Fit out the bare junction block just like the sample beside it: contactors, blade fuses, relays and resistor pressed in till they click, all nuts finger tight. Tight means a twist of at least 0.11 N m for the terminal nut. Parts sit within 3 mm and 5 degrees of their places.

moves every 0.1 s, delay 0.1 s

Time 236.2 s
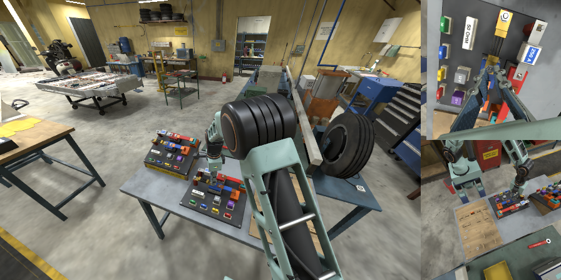C536 R504653368500600500483500599013e518530299

hold
hold
R500500500500503500500
R500500499500517500500
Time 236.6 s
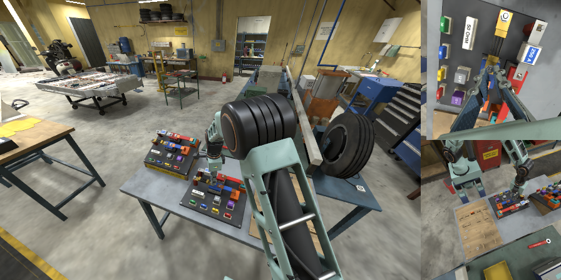C536 R504653368500600500484500599012e518530299

R500500498500531500500
R500500498500538499500
R500500498500540499500
R499500498500542500500
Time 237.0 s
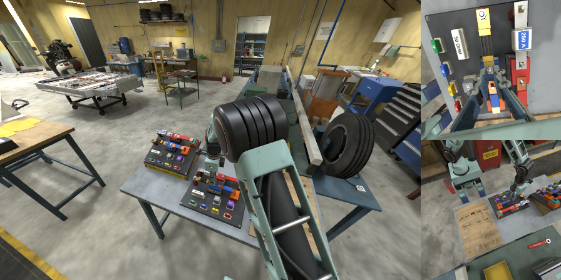C536 R504653367500600500537500593012e514530297

R499500498500545500500e484503495
R499500499500546500500
R498500499500543500500
R499500500500527500500
